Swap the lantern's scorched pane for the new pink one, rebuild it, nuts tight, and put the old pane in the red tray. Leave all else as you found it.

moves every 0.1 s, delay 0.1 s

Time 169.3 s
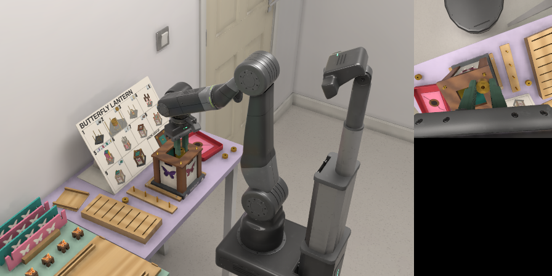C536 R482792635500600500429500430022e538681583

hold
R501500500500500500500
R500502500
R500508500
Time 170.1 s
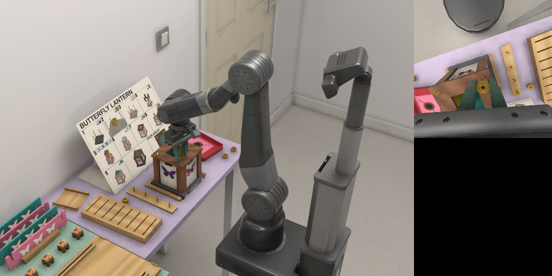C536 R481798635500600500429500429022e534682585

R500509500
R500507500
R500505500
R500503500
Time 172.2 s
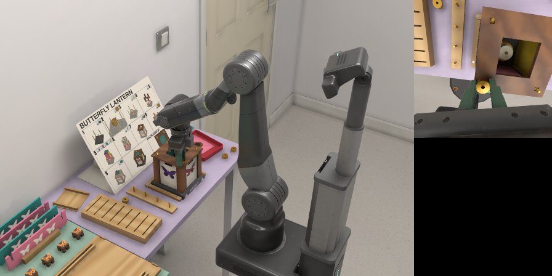C536 R481803635500600500543500590022e531683587

R500502500500558500500
R500502500500559500500
R500502500500559500500
R500502500500559500500
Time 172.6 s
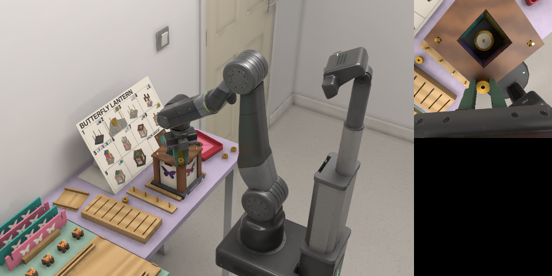C536 R481803635500600500597500524022e531683587

R500502500500559500500
R500502500500558500500
R500502500500558500500
R500502500500559500500
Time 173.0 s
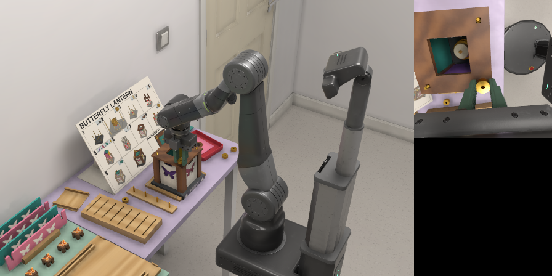C536 R481803635500600500580500440022e531683587

R500502500500559500500
R500502500500558500500
R500502500500554500512
R500502500500534500500
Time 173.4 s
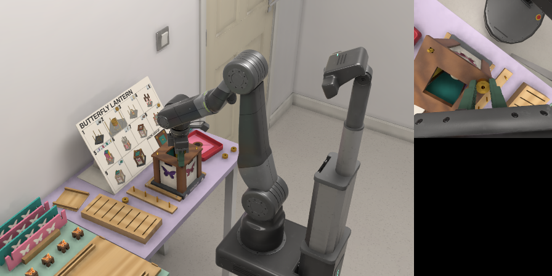C536 R481803635500600500505500400022e531683587

R500502500500513500500
hold
hold
hold
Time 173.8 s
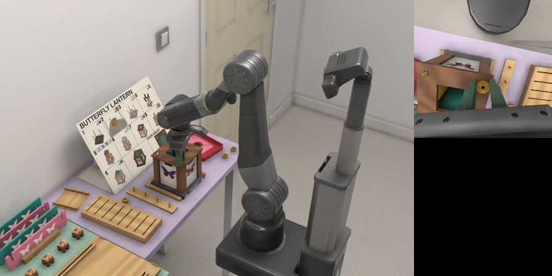C536 R481803635500600500474500403022e531683587

hold
hold
hold
hold
R501499500500496500500
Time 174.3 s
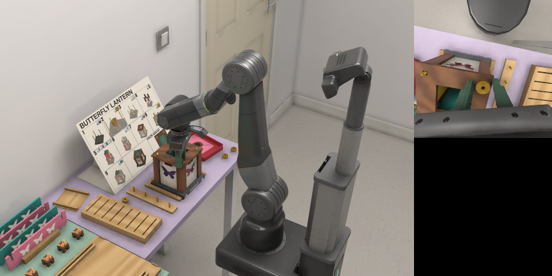C536 R481803635500600500474500403034e530683587

R501499500500475500500
R500499500500453500500
R500500499500444500500
R501500499500443500500
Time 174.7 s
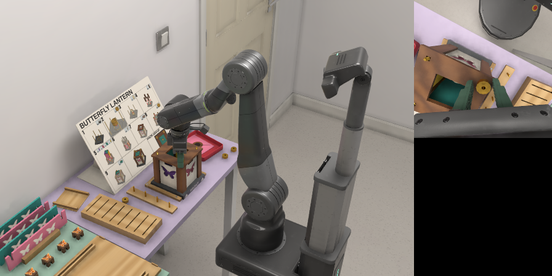C536 R481803635500600500511500401034e530683587

R501500500500442500500
R501499500500442500500
R500499500500442500500
R500500499500442500500
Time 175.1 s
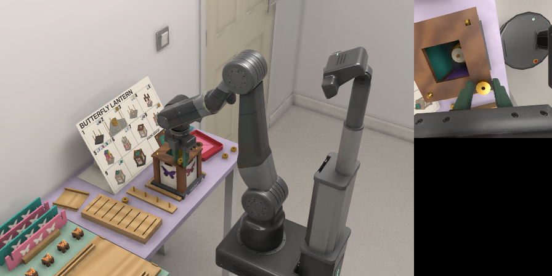C536 R481803635500600500584500445034e531683587

R500500499500442500500
R501500500500443500500
R501499500500443500500
R501500500500442500500
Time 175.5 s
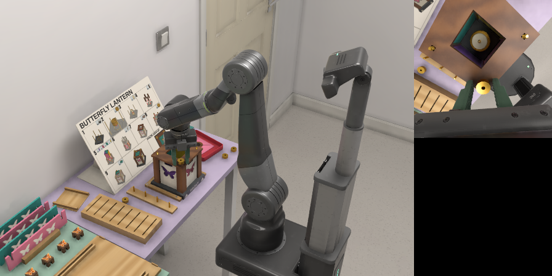C536 R481803635500600500595500530034e531683587

R500500499500442500500
R500500499500442500500
R500499500500442500500
R501499500500442500500
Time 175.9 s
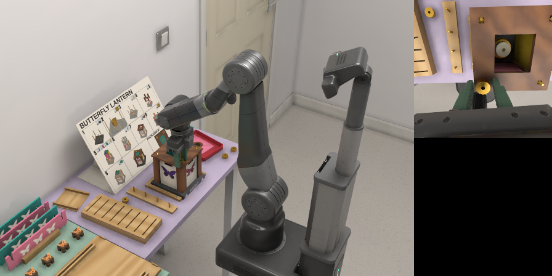C536 R481803635500600500537500593034e531683587

R501500500500442500500
R500500500501443500500
R500499500501443500500
R501499499500442500500
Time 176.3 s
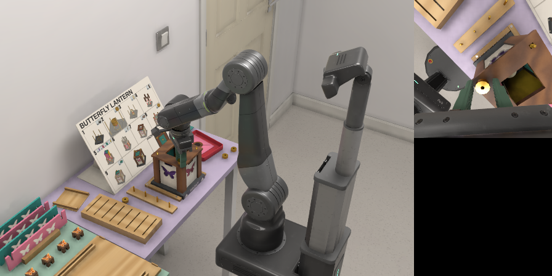C536 R481803635500600500451500587034e531683587

R501500499500442500500
R500500500500442500500
R500499500500442500500
R500499500500442500500
